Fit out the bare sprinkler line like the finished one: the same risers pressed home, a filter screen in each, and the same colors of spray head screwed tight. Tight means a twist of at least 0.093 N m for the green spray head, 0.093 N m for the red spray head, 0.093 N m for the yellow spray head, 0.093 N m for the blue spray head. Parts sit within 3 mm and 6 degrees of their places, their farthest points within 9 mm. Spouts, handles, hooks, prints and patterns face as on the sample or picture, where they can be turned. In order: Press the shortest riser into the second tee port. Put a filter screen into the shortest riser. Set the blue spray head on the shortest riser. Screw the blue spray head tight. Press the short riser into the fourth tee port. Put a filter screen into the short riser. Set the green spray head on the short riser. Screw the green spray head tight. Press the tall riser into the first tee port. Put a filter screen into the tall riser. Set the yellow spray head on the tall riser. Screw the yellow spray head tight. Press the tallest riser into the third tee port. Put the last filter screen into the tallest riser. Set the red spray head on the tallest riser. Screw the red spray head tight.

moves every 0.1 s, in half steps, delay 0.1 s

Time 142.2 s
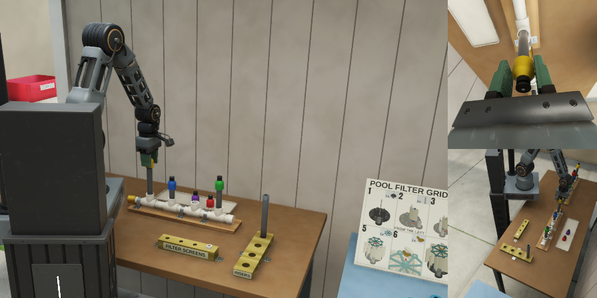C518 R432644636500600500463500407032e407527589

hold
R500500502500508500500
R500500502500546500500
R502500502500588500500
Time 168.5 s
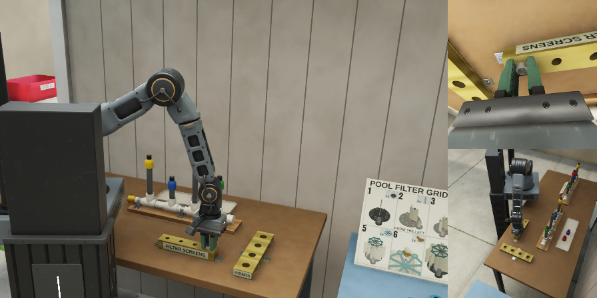C518 R492684555500600500407500537017e458556558

R500416502
R500404506
R496400522500494500500
R491404539500488500500
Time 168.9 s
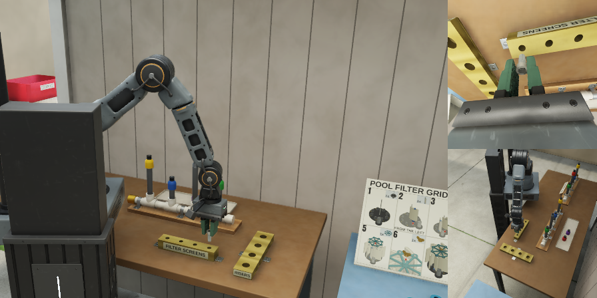C518 R492668556500600500407500537017e449545558

R485414561500482500500
R482420577500476500500
R479424587500474500500
R479426589502474502500
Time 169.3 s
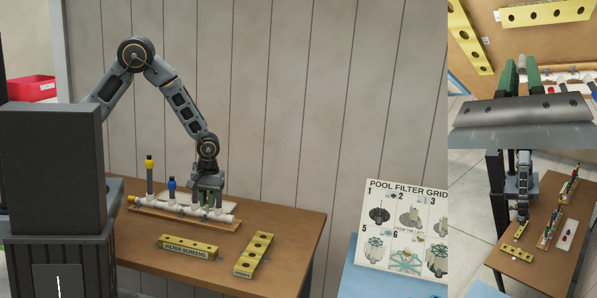C518 R489649568501600500403501526017e435533564

R480430591502474502500
R480434593500474500500
R480438597500474500500
R478444600502474500500
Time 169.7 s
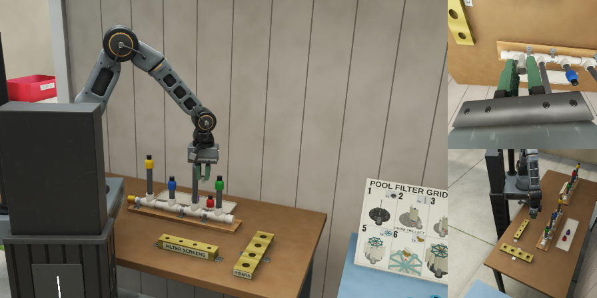C518 R485634586500600500400500507017e423527570

R477450602502474502500
R478456600500474502500
R480468591500478500500
R484482575502484500500
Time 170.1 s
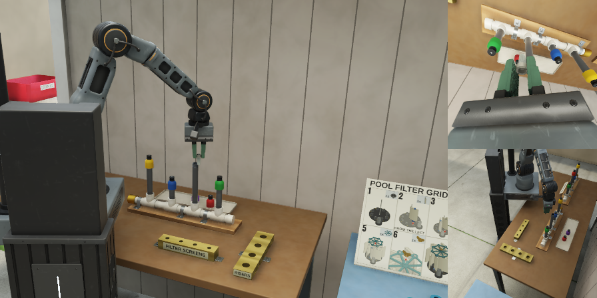C518 R480623607500600499401500488017e417526575

R490504547502490500500
R498520522
R500520506
hold
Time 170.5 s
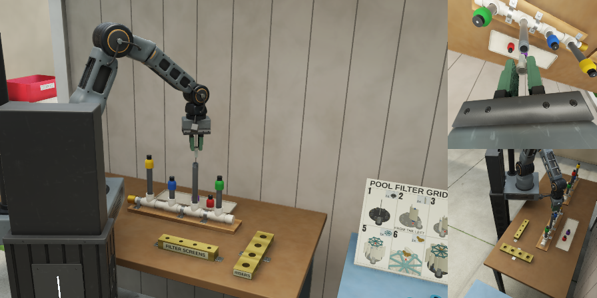C518 R477623618500600500402500480017e417527578

hold
hold
R500516500
R498532500
